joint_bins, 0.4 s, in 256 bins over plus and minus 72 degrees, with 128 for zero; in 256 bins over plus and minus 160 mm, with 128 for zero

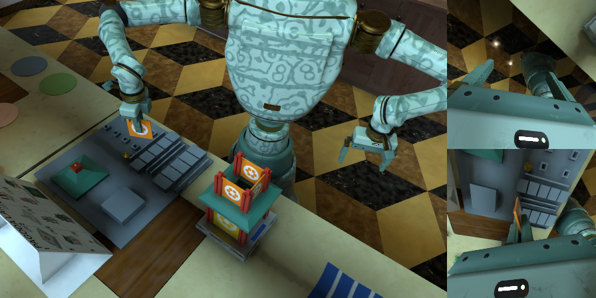R joints 78 76 -76 114 119 -108 -21, 404 -384 235, 0 0 -100, -100 -5 0, 3. L joints 79 72 -82 131 -132 106 -154, 348 296 218, -1 -1 -100, 0 -100 1, 110. Torso joints 358. Base. Camera 1108 12 1009, -66 -12 -74, -23 97 5

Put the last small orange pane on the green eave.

139 103 132 98 139 108 109 0 128 128 128 128 128 128 128 255 128 128 128 128
